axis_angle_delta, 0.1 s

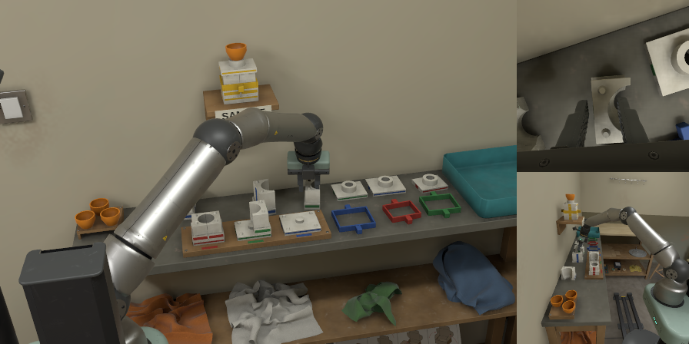R 559 -509 52, 30 -6 -95, -22 -98 0, 32. Base. Camera -901 -216 936, 87 -9 -49, -14 -99 -6

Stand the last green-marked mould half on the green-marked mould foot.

position: 0.0 0.0 0.0; gripper: 0.9
